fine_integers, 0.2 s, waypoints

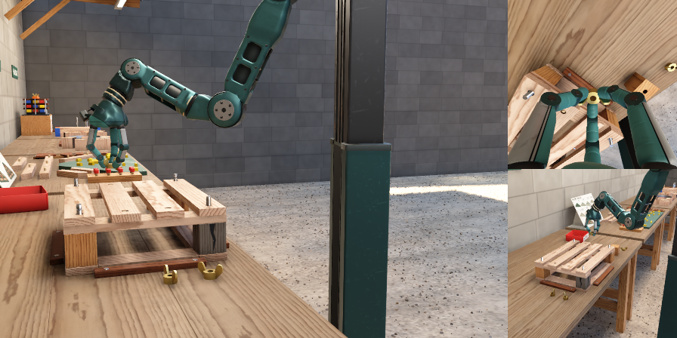R 523 -27 149, 1 0 -100, -87 -49 -1, 18, tips 0 -16 152, 16 9 152, -15 9 152. Base. Camera 173 1365 306, -2 -99 -13, -100 2 0
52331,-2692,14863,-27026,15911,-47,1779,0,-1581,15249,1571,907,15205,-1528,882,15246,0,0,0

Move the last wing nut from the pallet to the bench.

51290,-4884,9856,-27041,16014,-49,297,0,-685,14851,473,308,14707,-426,181,14645,17,0,3
